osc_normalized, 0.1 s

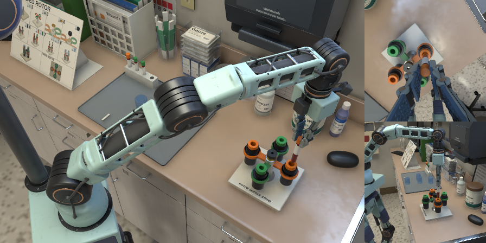R 649 -61 266, 0 -1 -100, 18 -98 1, 17. Base. Camera 145 -570 1077, 20 63 -75, 94 -33 -3

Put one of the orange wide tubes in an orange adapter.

[-0.007, 0.000, -0.026, 0.011, 0.008, 0.001, 0.82, 0.000, 0.000, 0.000]
